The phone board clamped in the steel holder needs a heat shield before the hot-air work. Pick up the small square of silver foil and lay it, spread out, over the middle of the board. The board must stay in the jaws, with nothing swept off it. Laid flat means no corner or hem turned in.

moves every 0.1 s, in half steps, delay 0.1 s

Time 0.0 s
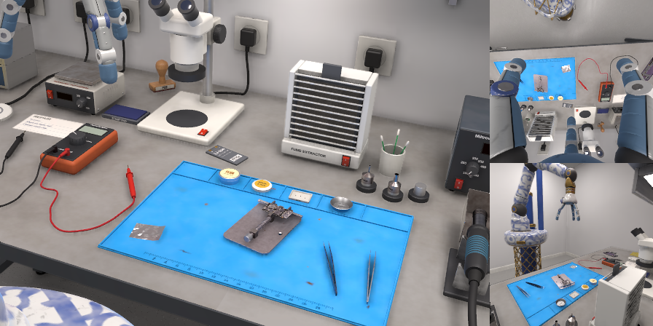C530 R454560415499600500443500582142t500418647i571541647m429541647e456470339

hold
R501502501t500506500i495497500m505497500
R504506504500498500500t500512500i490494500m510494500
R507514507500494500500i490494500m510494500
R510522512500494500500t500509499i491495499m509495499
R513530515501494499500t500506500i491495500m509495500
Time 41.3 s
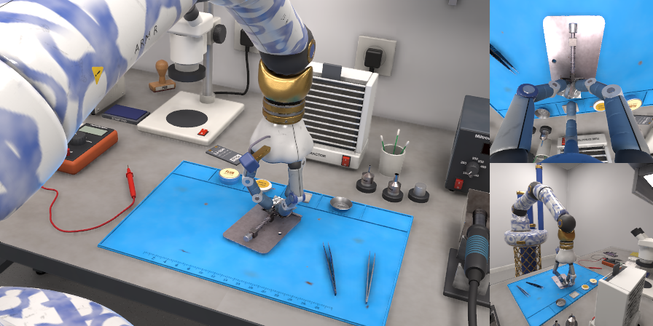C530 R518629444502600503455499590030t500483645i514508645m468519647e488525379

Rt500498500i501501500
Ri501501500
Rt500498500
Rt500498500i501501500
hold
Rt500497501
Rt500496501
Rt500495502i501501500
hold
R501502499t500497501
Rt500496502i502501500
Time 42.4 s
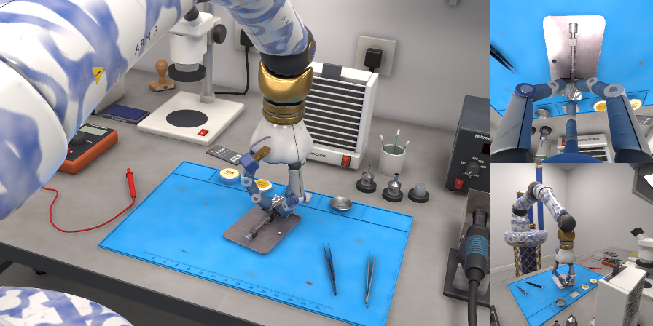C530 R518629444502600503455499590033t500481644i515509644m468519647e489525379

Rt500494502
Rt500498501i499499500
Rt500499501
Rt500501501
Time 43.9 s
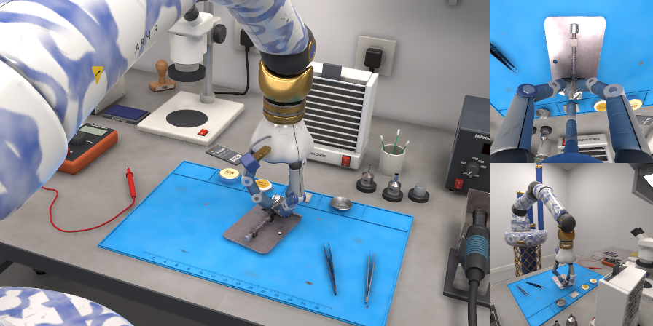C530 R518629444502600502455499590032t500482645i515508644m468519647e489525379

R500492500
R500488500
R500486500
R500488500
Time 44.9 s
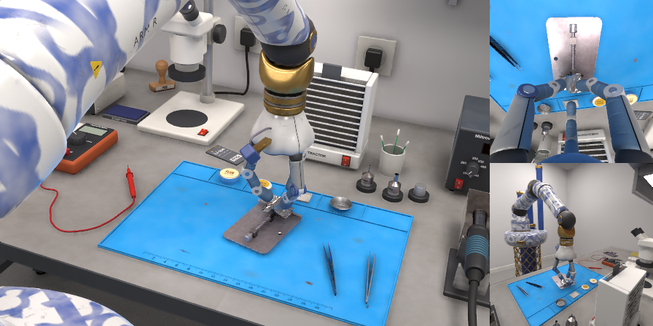C530 R518625444502600503455499590032t500482646i515508644m468519647e488522378

hold
Rt500502500
Ri498499500
Rt500502500
Rt500502500
Ri498499500
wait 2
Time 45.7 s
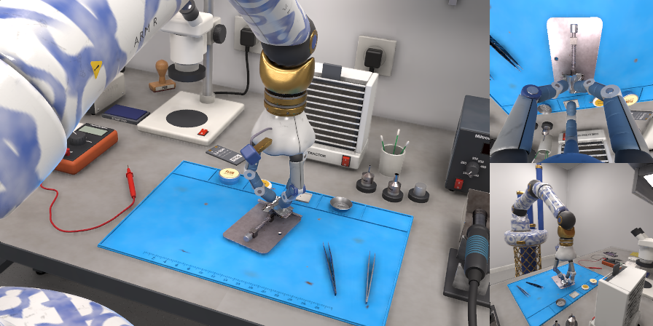C530 R518626444502600503455499590025t500487645i511506644m468519647e488522378

Rt500500501i498499500
hold
R500500500
R502504504i500500501
R505508507499502501500
Ri501501501
R501502501500500500500i501501501
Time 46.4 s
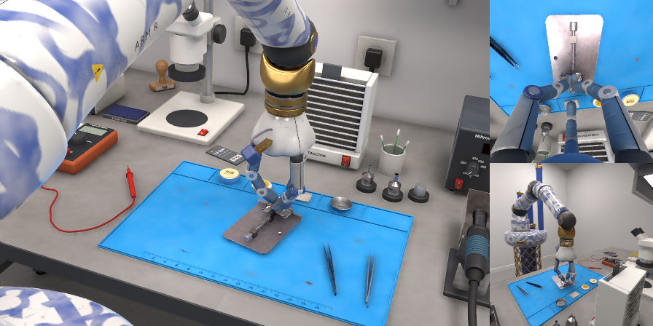C530 R519626445502600502456499590025t500487646i509505645m468519647e489524379

hold
Ri501501501
Ri503501500
R500498500i502501500
Ri502501500
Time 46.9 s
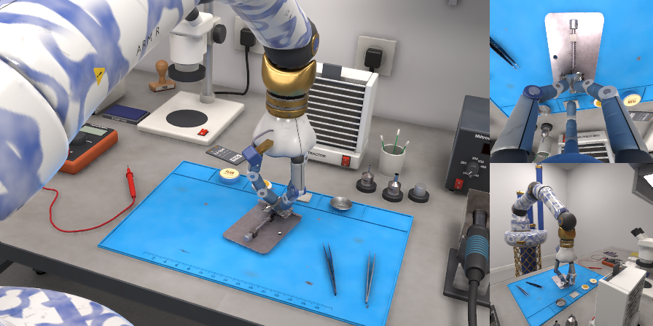C530 R519627445502600502456499590026t500487646i511506646m468519647e489525379

Ri503502501
hold
hold
hold
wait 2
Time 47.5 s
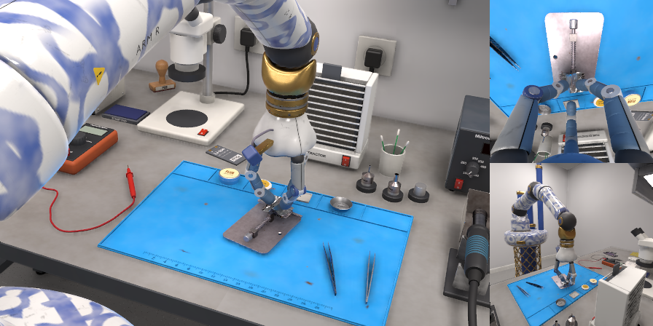C530 R519627445502600502456499590029t500487646i514508646m468519647e489525379

hold
R503502500
R504504498500500497500
R503506500
R500504500
R500504500
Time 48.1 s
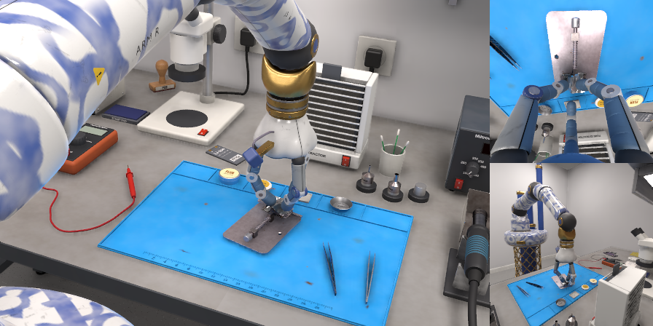C530 R519627445503600502456499590029t500487646i514508646m468519647e489525379

R500504497
R499504499
R500504500
hold
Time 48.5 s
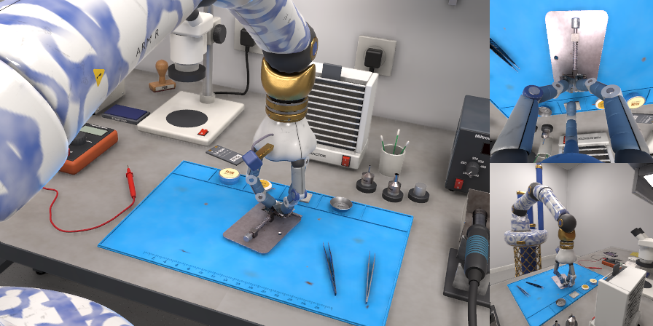C530 R519628445503600502456499590028t500487646i514508646m468519647e489526379

Rt500499500i501500501
hold
Rt500498501
Rt500499501i502501501
hold
R501504499t500500501i503502501
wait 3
Rt500498500i502501500
hold
hold
R500504500t500498500i501501500
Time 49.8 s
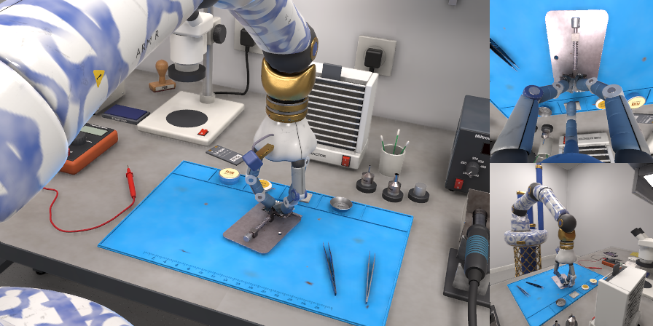C530 R519628445503600502456499590029t500487646i515509645m468519647e489526379

hold
Rt500498500
Rt500498500i501501500
hold
Rt500498500
Rt500498500i502501500
hold
Rt500498500
Rt500497500i503502501
R500502500
R500502500499500499500t500496501i503502501
Rt500495502i503502501
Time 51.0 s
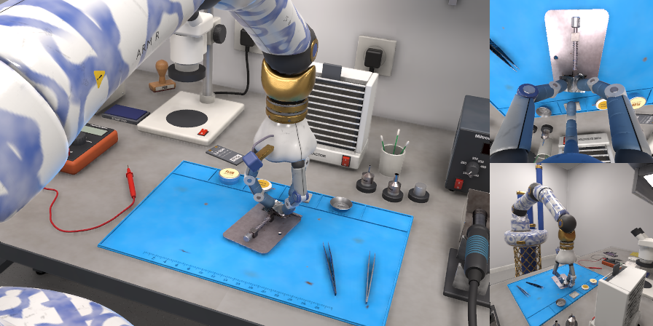C530 R520629445503600502456500590032t500484645i516510644m468519647e489526379

Rt500494502
Rt500494502i504502501
Rt500494502
Rt500494502
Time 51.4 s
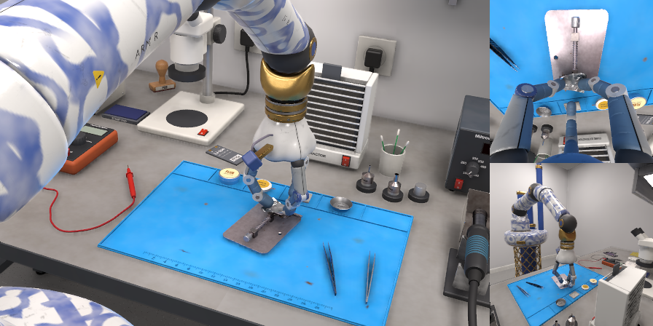C530 R519629445504600501456500590036t500480645i518511644m468519647e488527379

Rt500494502i503502501
Ri503502501
Rt500494502i503502501
Rt500494502i503502501
Ri503502501
Rt500497501
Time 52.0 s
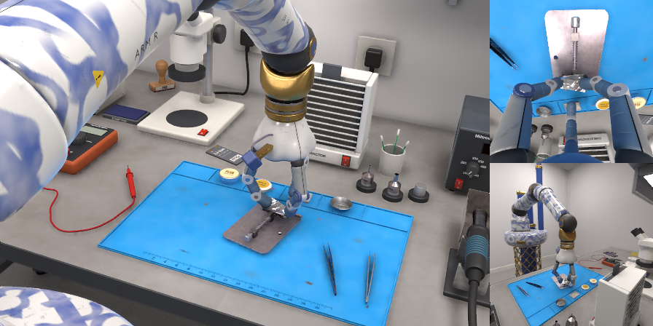C530 R519629445504600501456500590040t500476647i520512645m468519647e488527379

Rt500502499i504502501
Rt500503499
R503500500i504501501
R503496500
R503492500t500501500i503500501
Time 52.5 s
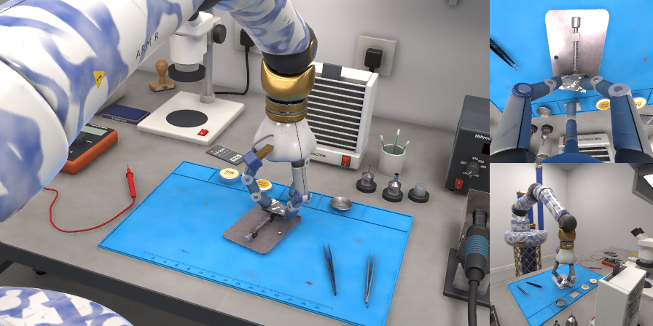C530 R520629445503600501456500590041t500475647i521512644m468519647e489527379

R500488500i501500501
R500484500t500501500i499500501
R500482500
Rt500501500
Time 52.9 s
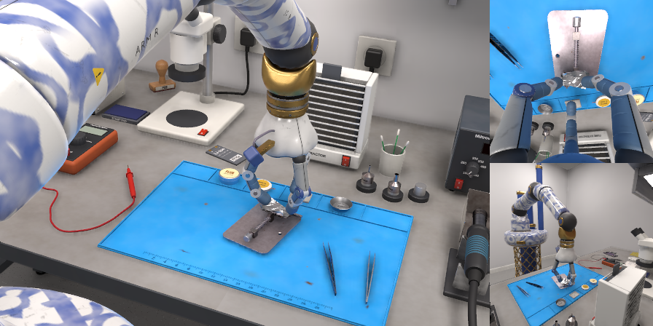C530 R520626445504600502456500590042t500476647i523513646m468519647e489525379

Ri500500501
hold
Rt500502500i498499500m501499500
Ri498499500
Rt500502500
Rt500502500i498499500m501499500
Rt500503500m501499500
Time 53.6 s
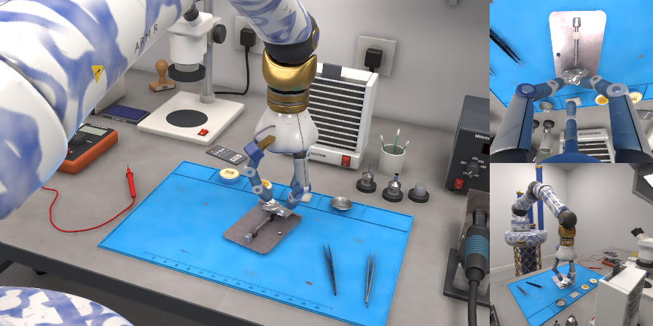C530 R520625445504600501456500590037t500480647i521512647m469518647e489524379

hold
Rt500503500i498499500m502499500
hold
Rt500503500
Ri498499500m502499500
Rt500503500
hold
Rt500503500i498499500m502499500
R500498500500506500500
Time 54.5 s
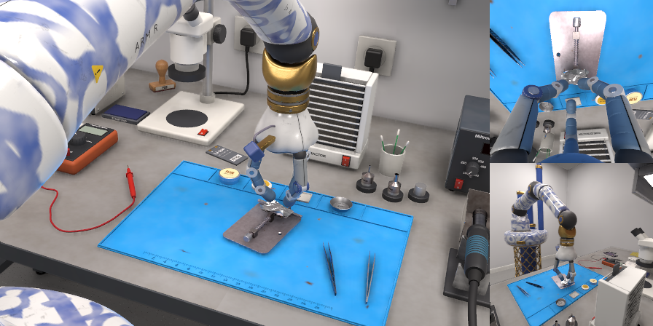C530 R520625445504600501456500590028t500486647i517510647m472516647e489524379

R500496500500514500500t500503500
R500496497501524501500i498499501m502499501
R498496496500532503500t500503499i498499500
R498496496500536503500t500503499
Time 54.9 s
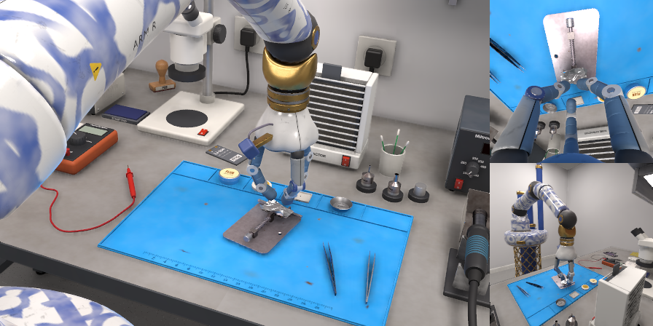C530 R520625445503600501468500595023t500489647i516509647m474515648e488524379

R498496496499536501500t500504499i498499500m502499500
R500496494500536503500m502499500
R498498493500536503500t500503499
R498500493501536501500t500503499i498499499
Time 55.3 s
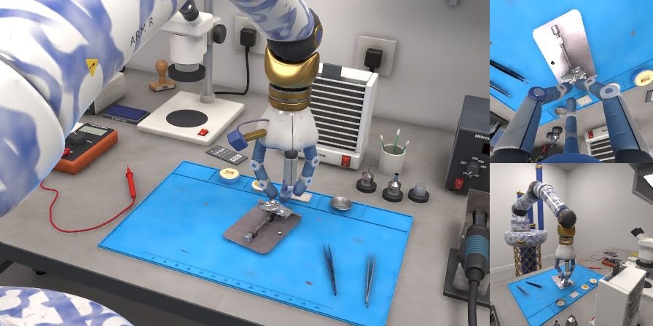C530 R520624444501600500495500600018t500493646i514508647m476514648e487524379

R497500494500536500500m502499500
R500500494499532501500i498499500
R500500494500524503500
R500500497501514501500m502499500
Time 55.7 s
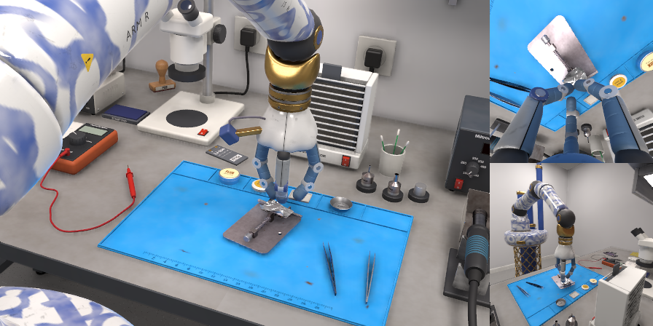C530 R519624443500600500519500598013t500496645i512507647m477513648e486523379

R500498500500506500500
R500498500
Rm502499500
hold
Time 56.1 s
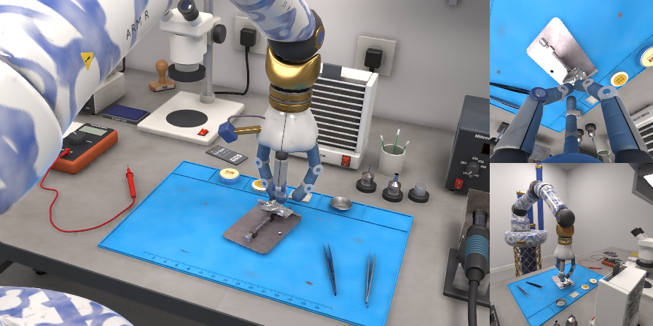C530 R519624442500600500524500597012t500496645i512507647m479512648e486523379

R500500500500500494500m503498501
R500504500501500484500m503498501
R497506500501498479500m504498500
R497508500501498479500m505497499
R500510500499500483500m506497499
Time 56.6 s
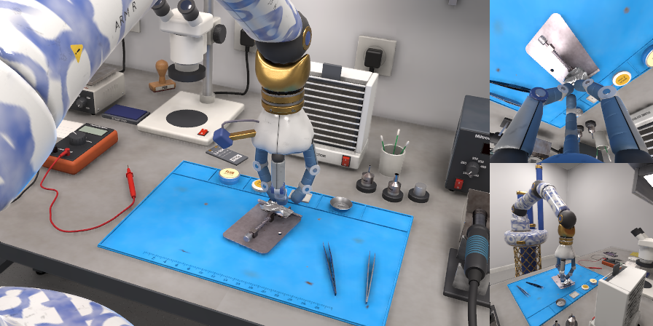C530 R519625442509600500523498597009t500496645i512507647m482510649e482521380

R500512500m505497499
R499510499m505498499
R500506497
R500504497m502499499
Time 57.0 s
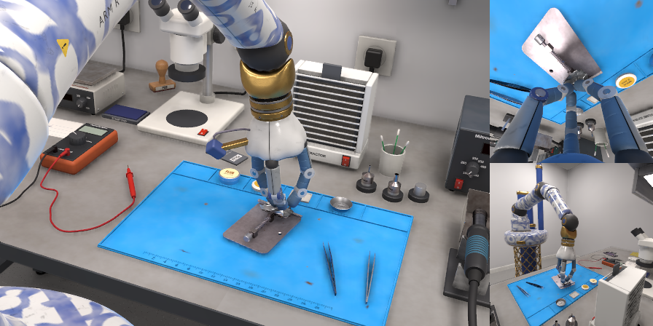C530 R519627442516599500523497597005t500496645i512507647m488507648e478522382

R500504500
hold
hold
hold
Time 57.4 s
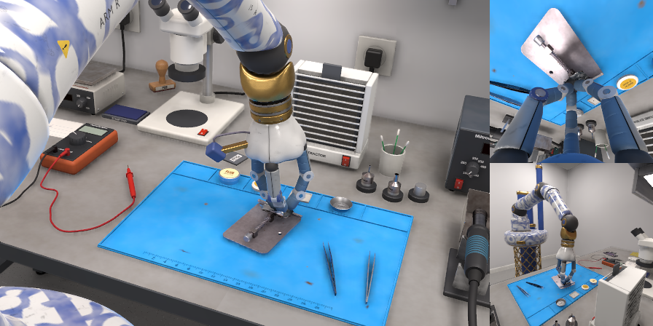C530 R519628442516599500523496597004t500496645i511507647m490506647e478522382

R501502499
hold
R500502500
Ri501500500
hold
Ri502501500
Ri503502500
hold
Ri503502501
R500500500499500499500i503501502
R500500500496500499500i500500501
Ri498499501
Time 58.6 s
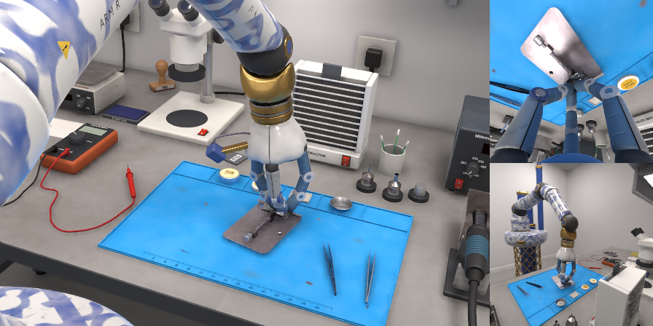C530 R519628442517599499523497597005t500496645i513507646m490506647e478523382

R500502500i497498500
Ri497498500
Ri499498500
R501502499
Rt500496500i501499501
Ri503500501
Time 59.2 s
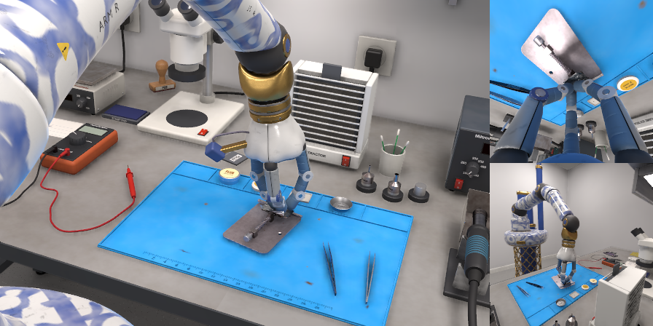C530 R519628442517599498523498597003t500496645i510506647m490506647e478524382

Rt500496500i504500501
Rt500496500i505501501
Rt500495500i505501500
Rt500495500
